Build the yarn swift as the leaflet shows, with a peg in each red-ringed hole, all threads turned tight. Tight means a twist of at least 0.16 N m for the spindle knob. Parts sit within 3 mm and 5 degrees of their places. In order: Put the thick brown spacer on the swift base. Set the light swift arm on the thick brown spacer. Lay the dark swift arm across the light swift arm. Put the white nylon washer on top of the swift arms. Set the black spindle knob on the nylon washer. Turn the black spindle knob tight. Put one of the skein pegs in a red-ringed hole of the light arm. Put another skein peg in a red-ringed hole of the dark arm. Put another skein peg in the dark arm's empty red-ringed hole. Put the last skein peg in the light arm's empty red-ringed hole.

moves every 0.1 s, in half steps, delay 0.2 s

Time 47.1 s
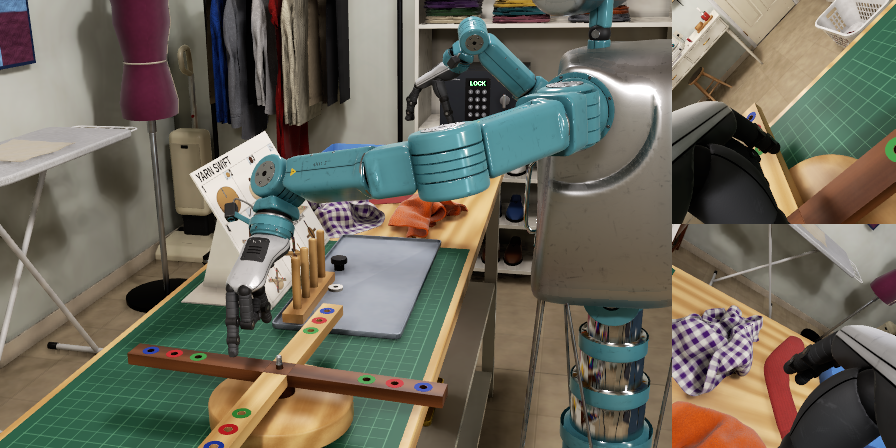C517 R554584738500600500422500563096t515488623i521606624m504606625e630580736 L467620518500600499530501595069t515511623i515396624m506456574e535556504

L515496556t500491501i500510499
L518500575i500510491
L522502591t500499497i501512484
L524502599t500496493i501510484e462502545
L526502605t500491486i500502492e460498549
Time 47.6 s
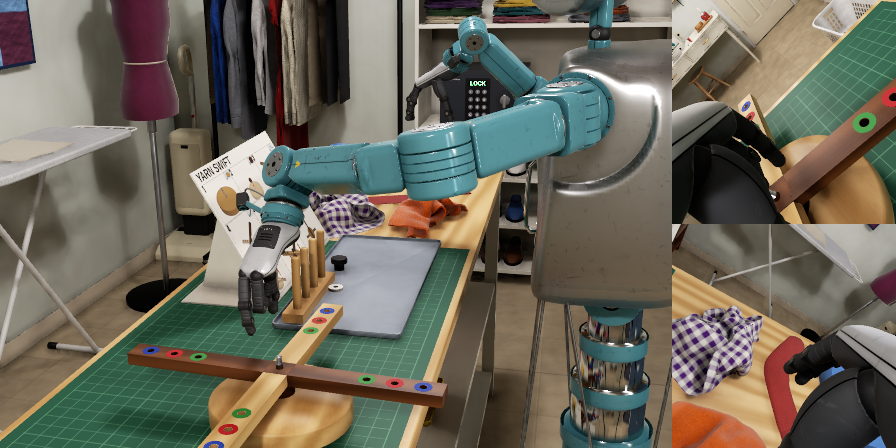C517 R554584738500600500422500563096t515488623i521606624m504606625e630580736 L472619535500600499530501595044t515496625i515418617m506456574e530557509

L525502606t501489484i500501497
L525502606t501492493i501502498
L526502605501502499500t500494504i501509497m500500498
L526502605t500501500i500500499m501500500
L526502605t499499497i500502500m501500500e464492583
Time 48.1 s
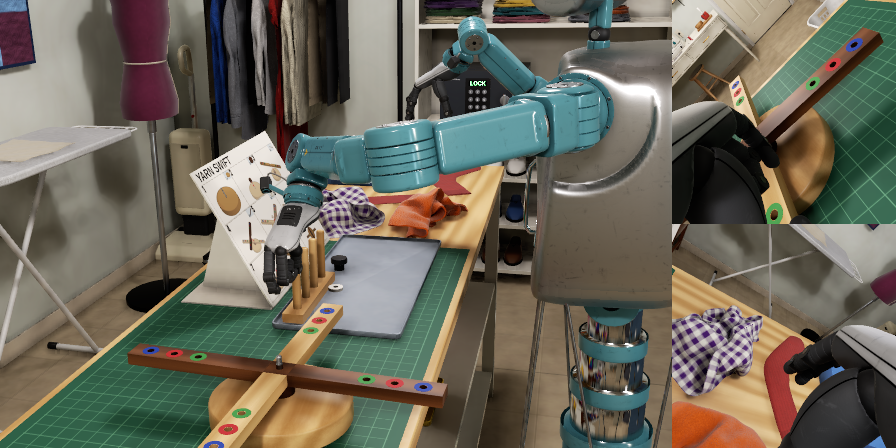C517 R554584738500600500422500563096t515488623i521606624m504606625e629580736 L478620563500600499530501595028t516483612i516425607m506456574e520558525

L525502606t500501493i499496501m500500501e467472589
L525502606e472462595
L526502605e478462602
L526502605i500499500e487464605
L526502605501502499500e495470606
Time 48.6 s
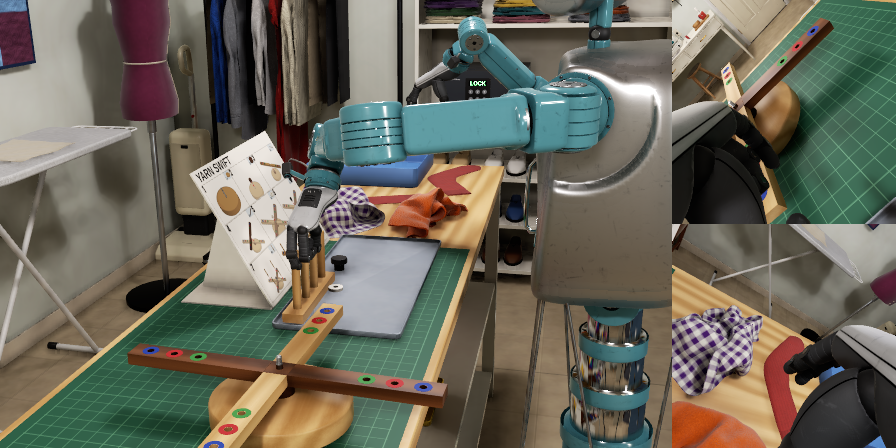C517 R554584738500600500422500563096t515488623i521606624m504606625e630580736 L486620591500600500531501595029t516484607i516423607m506456574e512552549

L524502602e503482602
L523502595e509494594
L520506586
L520512576
L517520568
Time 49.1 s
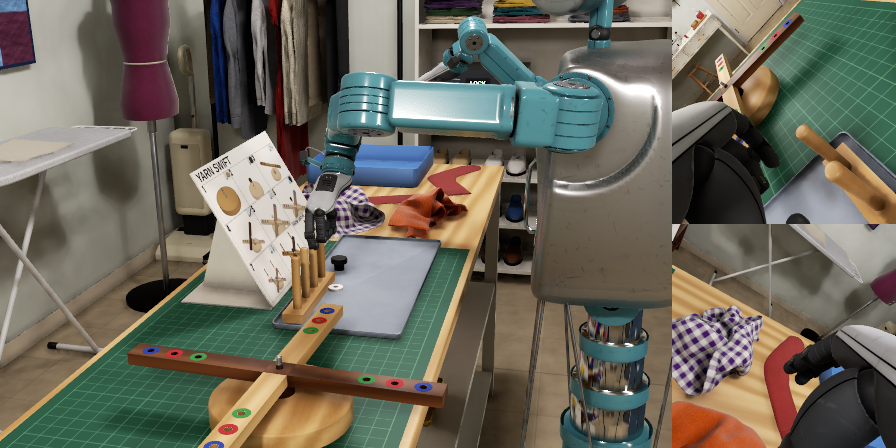C517 R554584738500600500422500563096t515488623i521606624m504606625e630580736 L492621617500600500531500595029t516484607i516423607m506456574e513549575

L516530560
L513540550
L509548540
L507556532
L504566523500502500500
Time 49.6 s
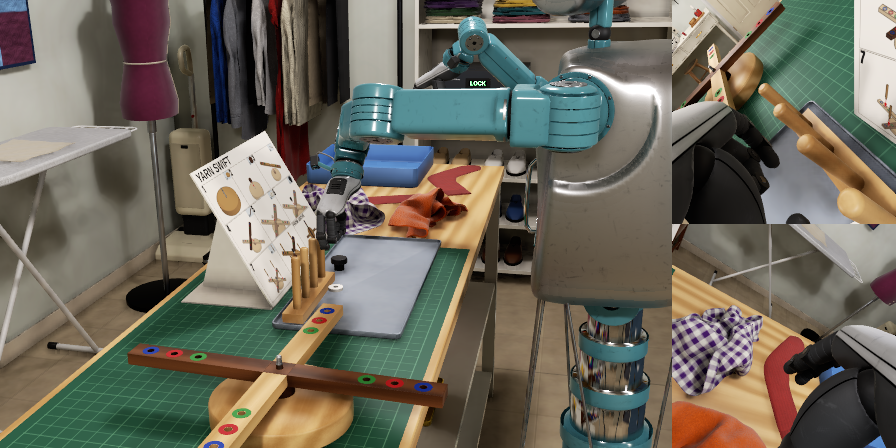C517 R554584738500600500422500563096t515488623i521606624m504606625e630580736 L496630632501600500531500595029t516484607i516423607m506456574e518557590

L503570516
L502566506
L501556501
L500542500
L500526500
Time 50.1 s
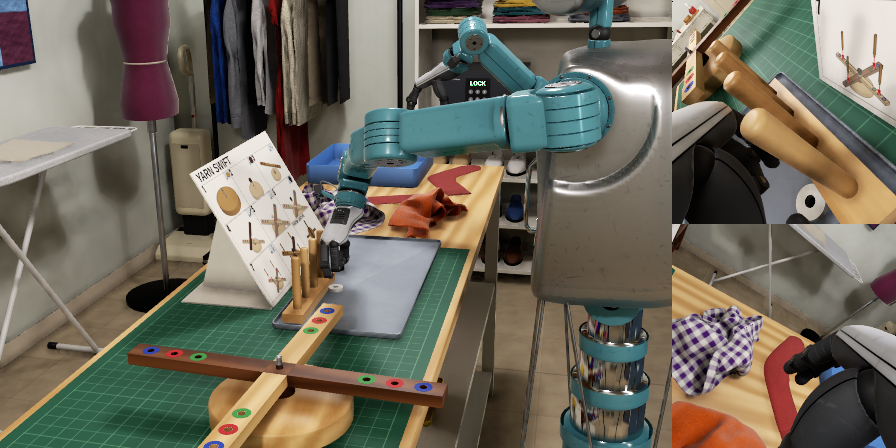C517 R554584738500600500422500563096t515488623i521606624m504606625e630580736 L497645635501600500532500595029t516484607i516423607m506456574e523567596

hold
hold
L500500500
hold
L499506501t500495499i500505500
L500514503501500501500
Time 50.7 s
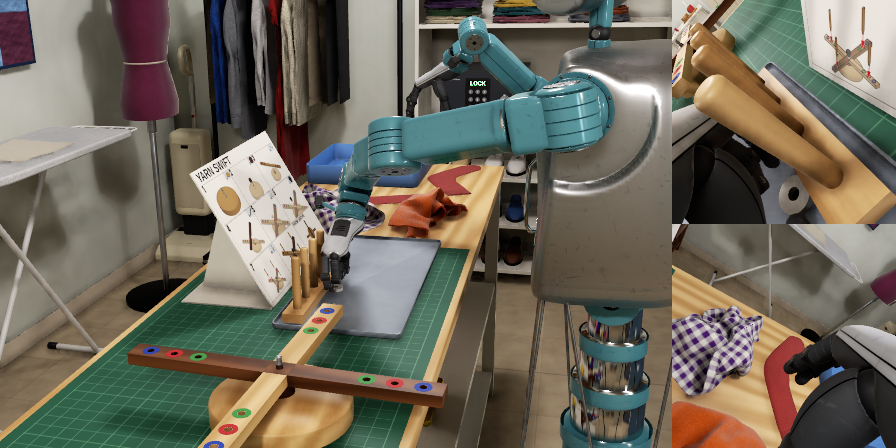C517 R554584738500600500422500563096t515488623i521606624m504606625e630580736 L497650635501600500532500595029t516484607i516423607m506456574e524571598

L500518503t501495500i501505500
L500516503t501497500i501505500
L501512501i501505500
Lt500498500i500504501
Li500504501
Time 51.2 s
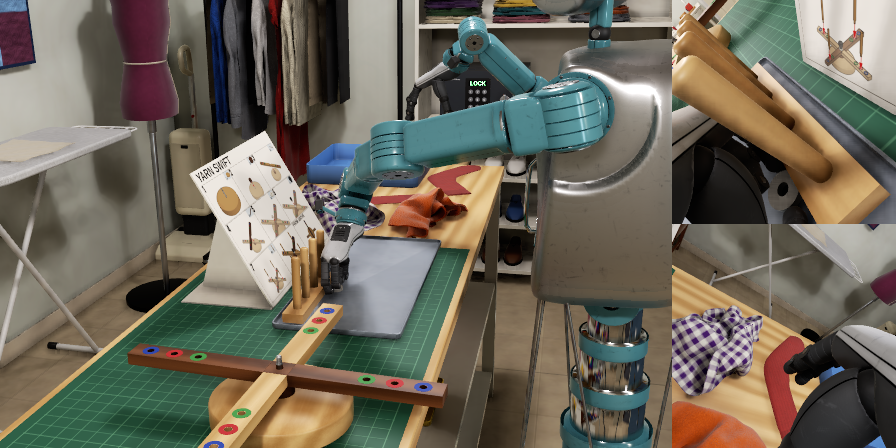C517 R554584738500600500422500563096t515488623i521606624m504606625e630580736 L496653636500600500532500595020t517478606i517430607m506456574e526573599

Lt500496500i500504501
Li500504501
Li500502501
Lt500499500i500501500
Lt500497499i500503499m500500497
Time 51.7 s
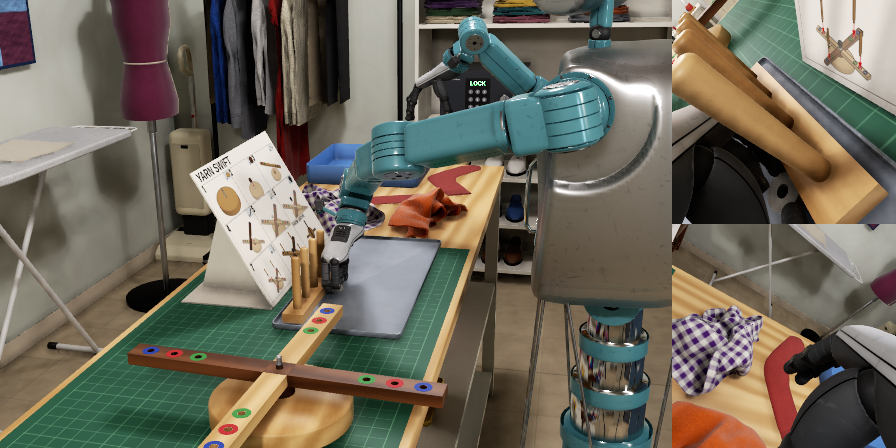C517 R554584738500600500422500563096t515488623i521606624m504606625e630580736 L496653636499600500532500595014t517475606i518434607m506456574e526573599

hold
L501498501t501497499i501505499m500500497
L500482500m500500497
L500458500t500497499m500500497
L500436500
L499424499m500500497e478448485
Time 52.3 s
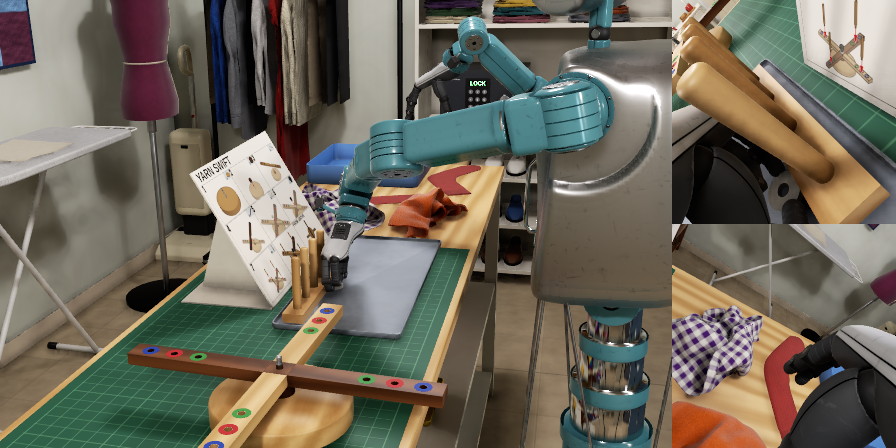C517 R554584738500600500422500563096t515488623i521606624m504606625e630580736 L497649636500600500532500595014t518474607i518434608m506456569e524571598

L500416497e480442483
L498416491m500500497e481446479
L498422486500498500500e483450475
L496434474m500500497
L495444464
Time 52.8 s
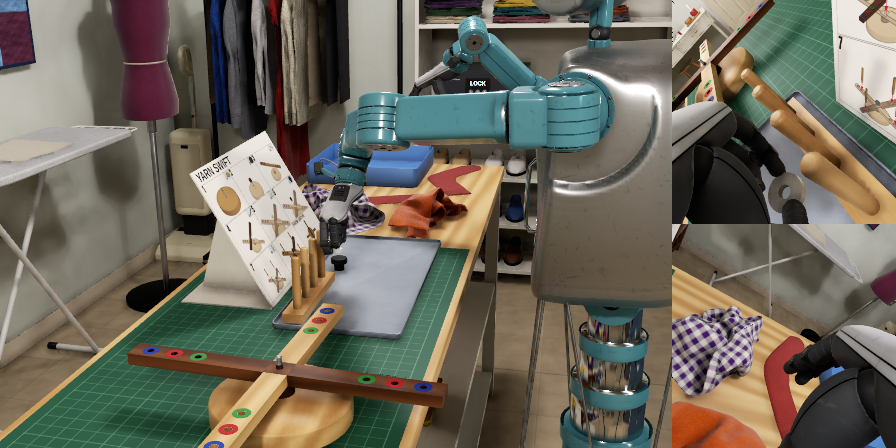C517 R554584738500600500422500563096t515488623i521606624m504606625e630580736 L496628634499600501532500595014t518474607i518434608m506456565e519557592

L493456453e481462455
L492466446499498499500m500499499e486452451
L490478434e489446448
L487488423e488458436
L485498411e487476423
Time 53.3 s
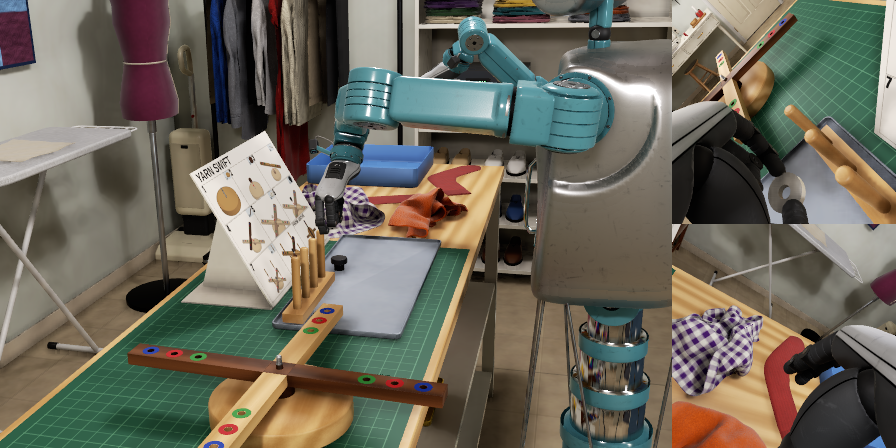C517 R554584738500600500422500563096t515488623i521606624m504606625e630580736 L494617621499600501531500595014t518474607i518434608m506455563e514545579

L484504401
L482506396499498499500
L482508393
L482508393
L484508391500498500500
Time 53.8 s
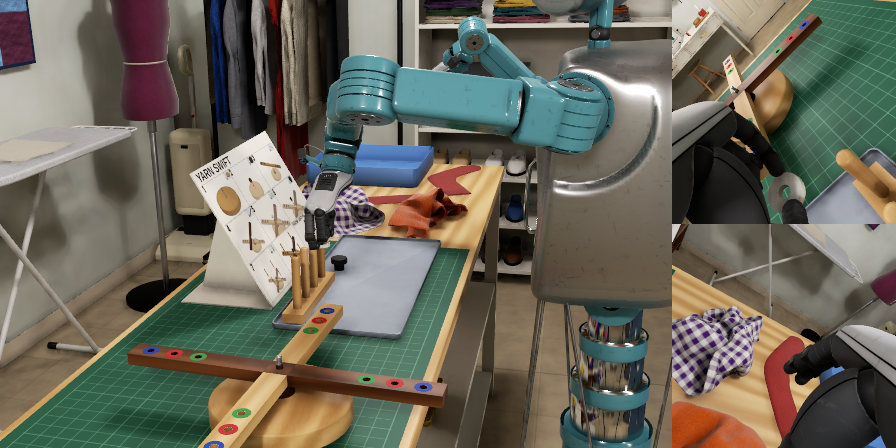C517 R554584738500600500422500563096t515488623i521606624m504606625e630580736 L490618595500600500530500595014t518474607i518434608m506455563e512541555

L484508391
L484508391
L483508394
L483508394
L483508394499498501500
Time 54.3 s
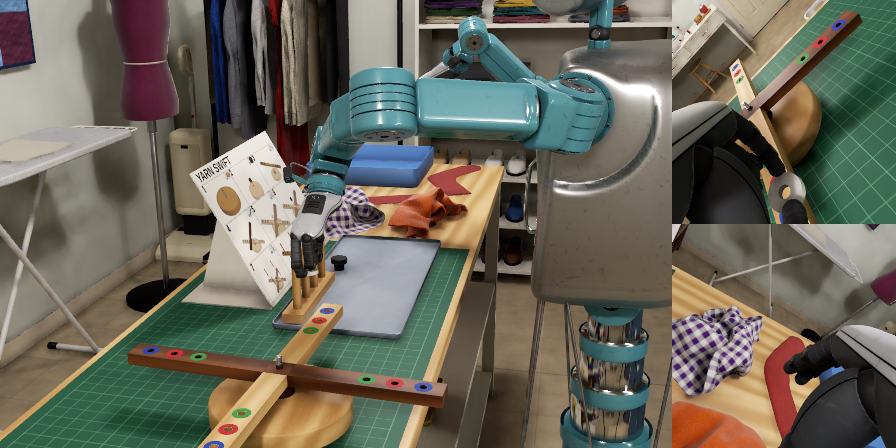C517 R554584738500600500422500563096t515488623i521606624m504606625e630580736 L486620566500600501529499596014t518474607i518434608m506455563e518543529

L484508391
L484508391499498499500
L484508391
L483508397
L484508404499498501500e551532452
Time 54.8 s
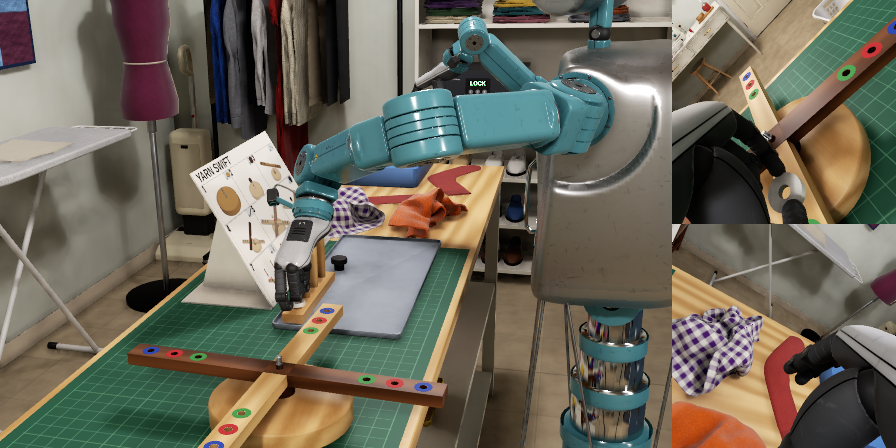C517 R554584738500600500422500563096t515488623i521606624m504606625e630580736 L481622538501600501528499596014t518474607i518434608m506455563e531548509

L486508416e542526460
L490508426
L490510447
L494514466
L497512481
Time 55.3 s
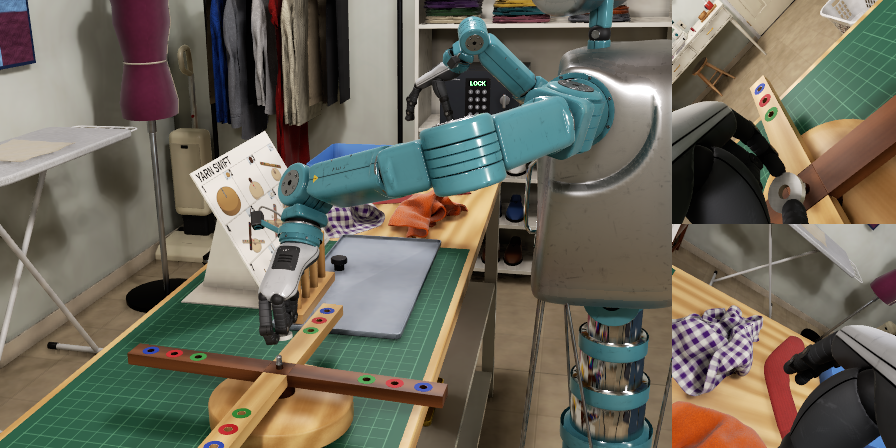C517 R554584738500600500422500563096t515488623i521606624m504606625e630580736 L478624518501600500527500596014t518474607i518434608m506455563e539553501

L499506493
hold
hold
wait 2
L500504500507500505500
L500506500512500508500
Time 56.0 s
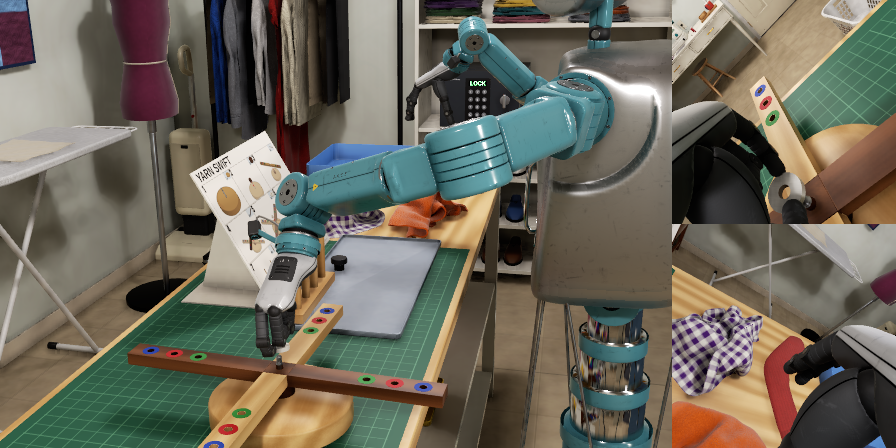C517 R554584738500600500422500563096t515488623i521606624m504606625e630580736 L477626514500600500527500596014t518474607i518434608m506455563e541554499

L501508499515500511500
L501508499515500511500
L501510499
L500512500504500502500
L500516500
